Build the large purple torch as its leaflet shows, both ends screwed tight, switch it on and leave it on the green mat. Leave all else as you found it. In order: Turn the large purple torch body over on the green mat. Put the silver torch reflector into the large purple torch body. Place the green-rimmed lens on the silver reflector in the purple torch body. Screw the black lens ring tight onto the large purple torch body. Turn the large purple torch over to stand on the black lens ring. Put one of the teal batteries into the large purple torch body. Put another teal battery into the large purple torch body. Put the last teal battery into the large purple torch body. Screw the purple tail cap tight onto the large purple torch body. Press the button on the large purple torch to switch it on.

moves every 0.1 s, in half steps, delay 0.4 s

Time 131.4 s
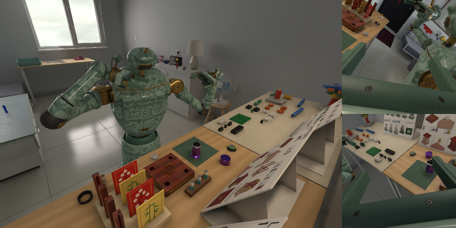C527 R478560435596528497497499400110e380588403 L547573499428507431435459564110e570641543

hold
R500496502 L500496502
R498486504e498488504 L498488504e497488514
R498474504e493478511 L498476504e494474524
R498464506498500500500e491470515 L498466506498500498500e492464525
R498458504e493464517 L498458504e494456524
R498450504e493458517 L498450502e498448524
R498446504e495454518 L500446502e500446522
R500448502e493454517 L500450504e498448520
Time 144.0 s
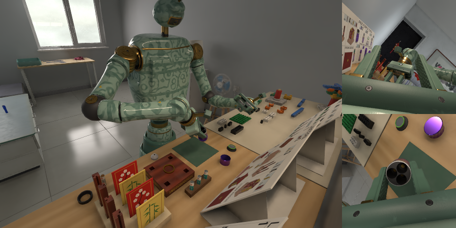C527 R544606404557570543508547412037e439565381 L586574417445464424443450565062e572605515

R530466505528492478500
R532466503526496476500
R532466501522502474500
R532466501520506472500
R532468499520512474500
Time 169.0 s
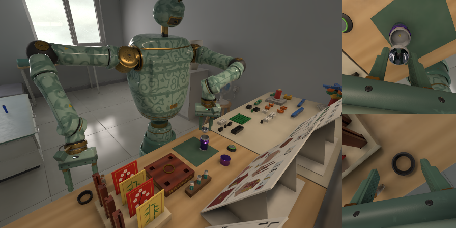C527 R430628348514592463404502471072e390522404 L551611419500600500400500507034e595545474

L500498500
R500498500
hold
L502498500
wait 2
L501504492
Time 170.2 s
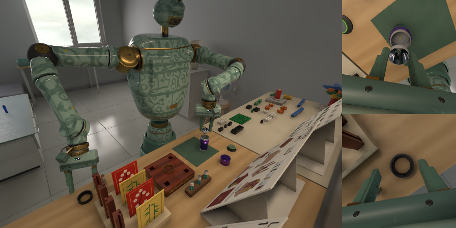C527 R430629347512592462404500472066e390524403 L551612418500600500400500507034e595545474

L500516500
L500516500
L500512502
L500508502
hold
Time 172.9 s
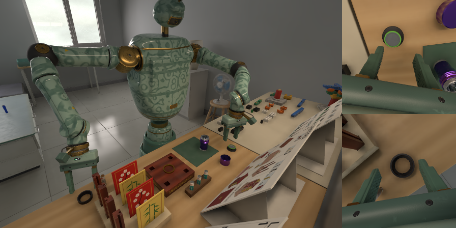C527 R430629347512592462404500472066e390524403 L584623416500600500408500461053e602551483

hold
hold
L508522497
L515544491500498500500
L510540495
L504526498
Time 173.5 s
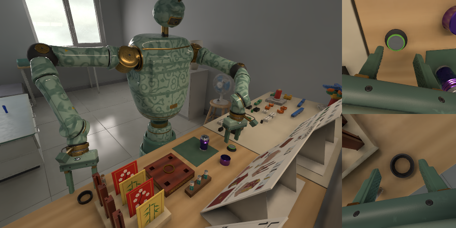C527 R430629347512592462404501472066e390524403 L585625417500600500409500459053e602553484

L502512500
hold
hold
L500500500500500500460
L500500500500500500460
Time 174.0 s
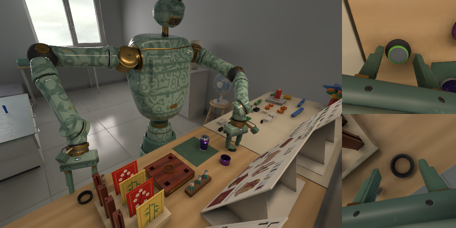C527 R430629347512592462404501472066e390524403 L587634415500600500409500458053e600558483

L500498502500500500462
L500498502
hold
hold
L488468501
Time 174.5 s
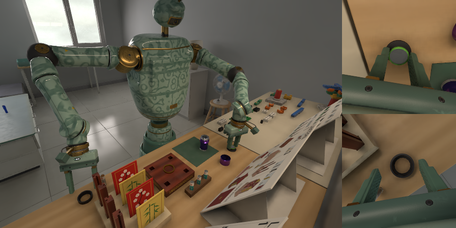C527 R430629347512592462404501472066e390524403 L588634415500600500409500458034e599558483

L476438502
L453426504
L431428506500498500500e501472490
L417434507
L409444508
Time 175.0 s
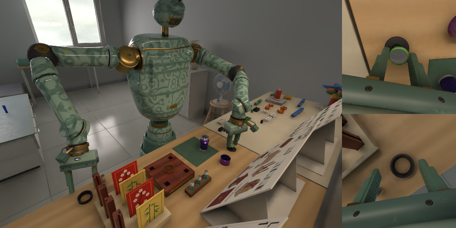C527 R430629347512592462404501472066e390524403 L586629415500600500409500458034e600556483

L405454510
L405468510
L421492507500498500500
L443512505
L472516504
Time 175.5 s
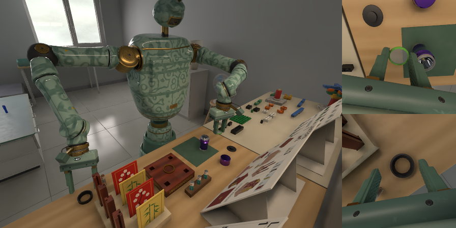C527 R430629347512592462404501472066e390524403 L565612417500600500410500457033e600548480

L492510501
L498506500
hold
hold
hold
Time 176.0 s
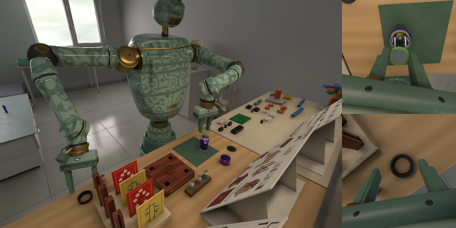C527 R430629347512592462404501472066e390524403 L549612418500600500410500456033e594549473

hold
L504506494
L509510489
L509512487502500500500
L509512487
L505512492
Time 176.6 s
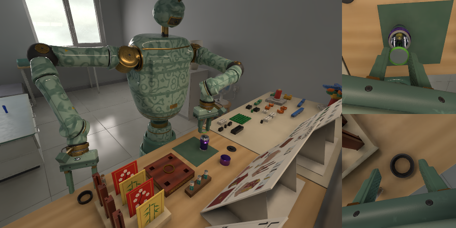C527 R430629347512592462404501472066e390524403 L549613417500600500410500456033e593549473

L502512498
L500510500
L500506500
hold
hold
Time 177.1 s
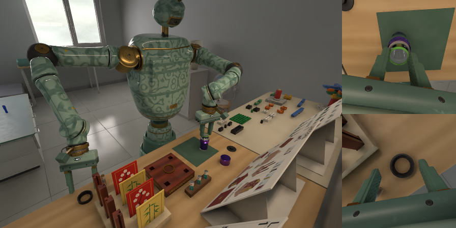C527 R430629347512592462404501472066e390524403 L551616414500600501410501456033e592551472

L500500502
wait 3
R496518498 L500500500500500502500
R494536496 L498502500
R497534494 L498504500
R499524494498500502500 L500502500
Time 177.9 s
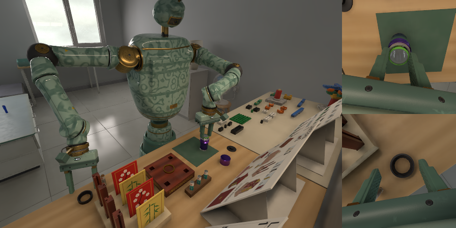C527 R430629347512592462404501472066e390524403 L552618414500600501410501456033e591552472

R501516494
R502510496500500500500
L500500500
R500500500
hold
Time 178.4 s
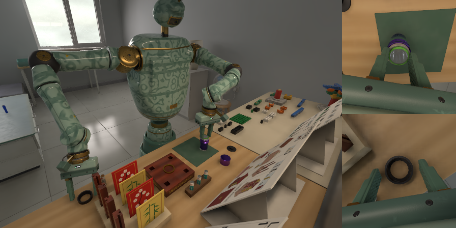C527 R429637345511591461404500472066e392530401 L551619414499600501410500456033e591553472

R500500500500500500460 L500500502500500500514
R500498500500500500460 L500500502500500500513
R500498500500500500460
R500500500500500500490
R500500502500500500490
R500498502500500500490
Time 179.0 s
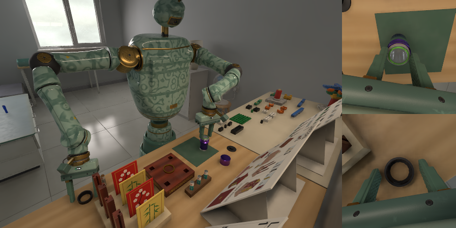C527 R430638345511592461404500472058e392531400 L551619414499600501410500456048e591553472

hold
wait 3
R506464502502494494500 L500476500496496504500
R511430507507490487500 L502456498491492509500
R519416514512486481500e486440529 L504456500489488513500
R525414514516482479500e485452531 L504466500487486517504
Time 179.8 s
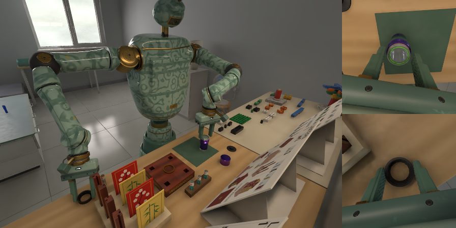C527 R430638345511592462404500472048e392531400 L551619414499600501410500456046e591553472

R533412515518480477500 L506472499484484523500
R541408519520478476500 L510468499484482525500
R548406526520476476500 L514468501486484527500
R552410528522474478500 L518468502488484529500
R556418529524474480500 L520468502489484531500
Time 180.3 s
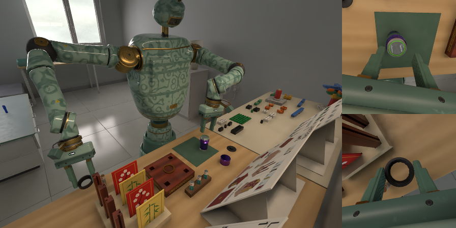C527 R434619347527592473409516462048e389520406 L552609414488599490416485448051e597552478

R560422529526474482500 L522470504489488531504
R564426531526474482500 L524470506491490531500
R567432536523472484500 L526470506491488533500
R571438536523472484500 L528472504491490533500
R575442538523472484500 L528472504491492533505
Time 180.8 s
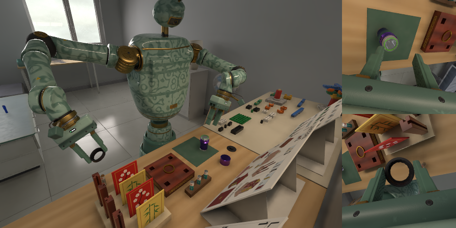C527 R447595354548588500424541450048e387516411 L556600414465590474433457440050e606559492

R581446539521470484500 L528472504491490533500
R585450541519470484500 L530474505491490533500
R589456544518470481500 L530474503491490533500
R591462542516472479500 L528474502489490531505
R595466542514474475500e556560455 L528474502487490531500
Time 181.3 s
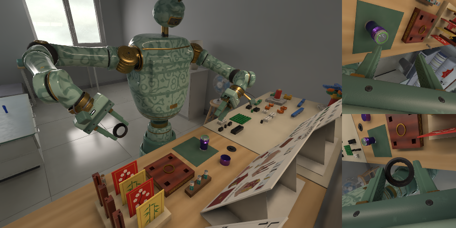C527 R467578363556577531445563445048e391523403 L564592416443572462456433440060e609566505

R599472542512478473500e562556459 L528476500487490531500
R601476545510480473500e565554463 L524478498487488533500
R599484542510484471500 L520478496487486531500
R601488541509488467500 L518480496487484531500
R601494539507492466500 L517480493490484529505
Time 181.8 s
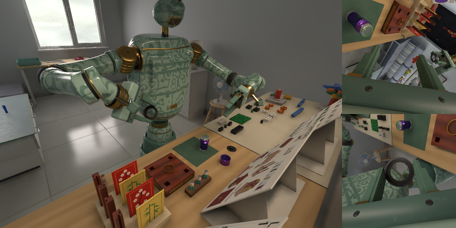C527 R493567375557559557474579445048e403541390 L572585416429548449485418445065e609573514

R603500539507496466500 L513482491490484529500
R603504537507500464500 L509484491487484531500
R603508537505504464500 L507484491489484531497
R601512535505508466500 L503484488490484529500
R599518534507512466500 L501486488492486527500e460538501
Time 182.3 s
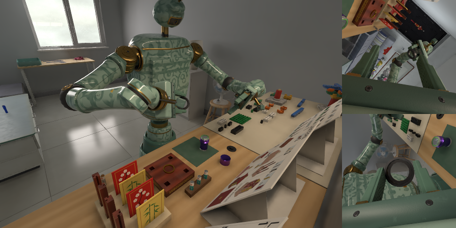C527 R521564387562536570506587450048e422556382 L577579415427520435517412455070e604581520

R600524532507516466500 L499490490492488521500
R600528530507520466500 L499494494495492514500
R596532528509522469500 L500496498
R584532525508520473500
R569530520506518478500
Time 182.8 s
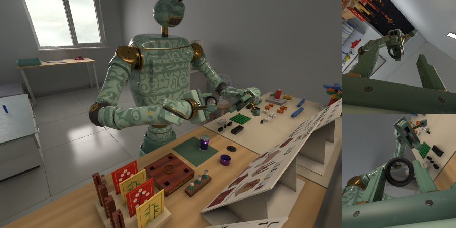C527 R550567397573509568532583454048e442573385 L579575411435494424546417468067e595591522

R543522512505514486500
R516512503
hold
hold
hold
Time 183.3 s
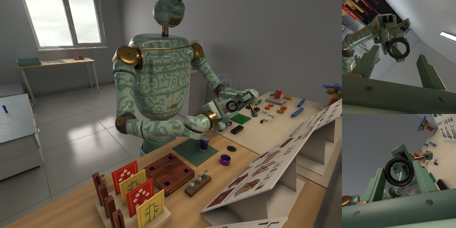C527 R573575405582485555545576454048e459590398 L579575411438490423550419470067e592594522

hold
hold
L496500502
hold
hold
L498498498
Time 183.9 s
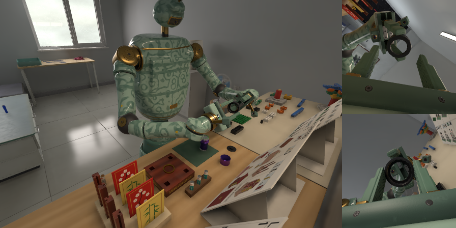C527 R574576405583484554545576453048e461592400 L579575411437490423550419470067e592594522

L489498485500498500500
L480500470
L478500470
L482498476
L485496483
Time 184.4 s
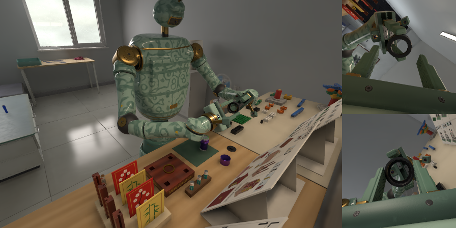C527 R574576405583484554545576453048e461592400 L578575410438490422550419470067e592594522

L491496491
L496498498
hold
L498500500500498500460
L498500500500500500460
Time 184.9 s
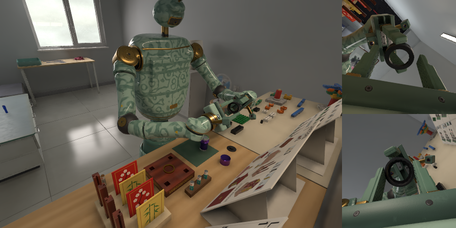C527 R574576405583484553545576453048e461592400 L573575403438490422550419471067e590594516

L500498500500500500460
hold
L500500502
L498500502500500500490
R500498500500500498500 L498500502500500500490
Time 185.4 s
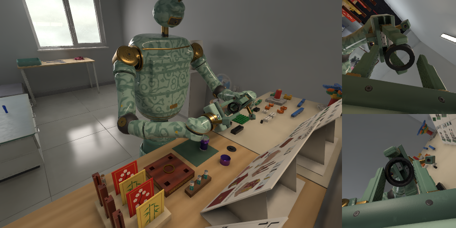C527 R574576405583484553545576453048e461592400 L573575403438490422550419471067e590594515

L500500502500500500490
R500498500
hold
hold
hold
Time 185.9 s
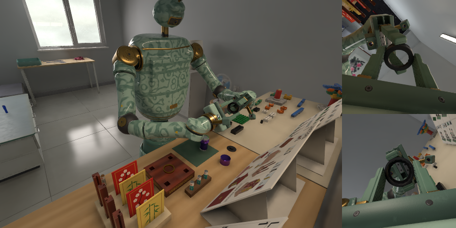C527 R573576405583484554545576454048e461592400 L573575403439490422550419471048e590594515

hold
R500498500500500500518
hold
hold
R498500502
hold
L498498500
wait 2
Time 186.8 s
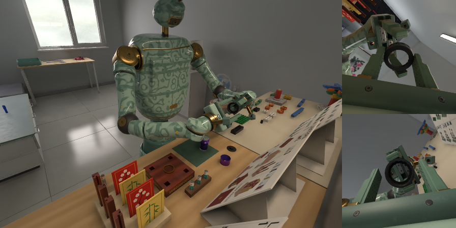C527 R574576405583484554545576453066e461591400 L573575403439490422551419471048e590594516

hold
R483500485494500499500 L509504517506504499500
R468504469486500499500 L518508530514508495500
R462514473476500498500 L510510527523514492500
R461528481468498497504 L498512520527516490500
R459540489466496497500 L495514516531516491500
R456550494466496497500 L491514513533516491500
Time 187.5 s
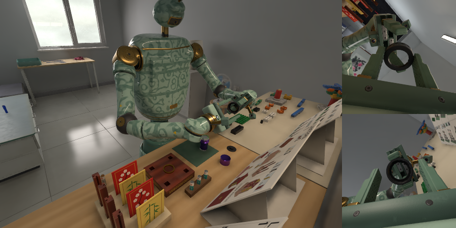C527 R571576402583486554545575451066e460591399 L574576405437493422549419467048e591594517

R456558500466494497500 L487514511533514491500
R455564504466492497500 L483516511533510489500
R457570508466492497500 L481516508535508489500
R461572513466492497500 L479516506535506489500
R463578515468492497500 L475518506535502489500
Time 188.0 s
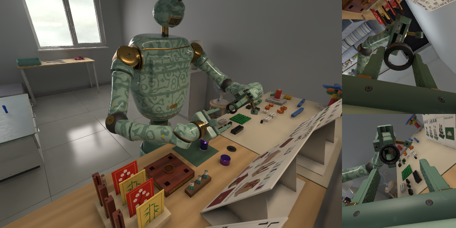C527 R560587398581501558548556432070e450588396 L574579410428518434537429440048e601584517

R466578517468490497500 L473518506535498487500
R472574520468488497500 L474518502533496487500
R480574522468488497500 L472520502531496487500
R488572523468488497500 L472522500531492485500
R494564524470486497500 L470520499532490483500
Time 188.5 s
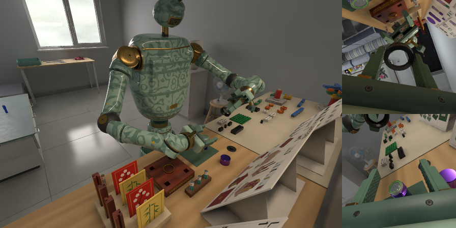C527 R548607401577517562556530423070e442589397 L568584412428545447528450418048e607574512

R500548520474488498500 L470520499528488480500
R505532514480492498500 L470522497526486480500
R503516508490496499500 L470524497526484480500
R500504504496498500500 L470524497524484478500
L472524498522484478500
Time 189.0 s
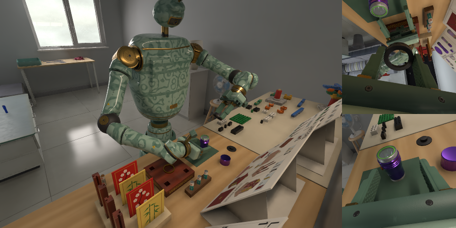C527 R544626407570533564566505425070e441590398 L561590412440569460530473408048e609566504

R500500500 L474526498522482476500
R500500500 L476526498522482476500
L476528498522484476500
L478530500522486476500
L482530500522486476500
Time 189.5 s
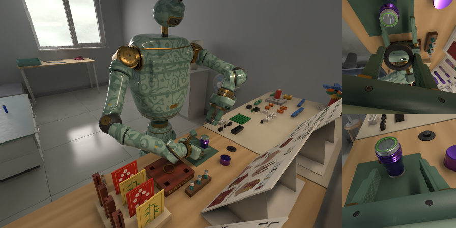C527 R545630409568537563569499427070e442591399 L553598411461587471541488409048e605560492

L486530501522486476500
L490530503522486476500
L494526505520490480500
L496520504515492485500
L498514502
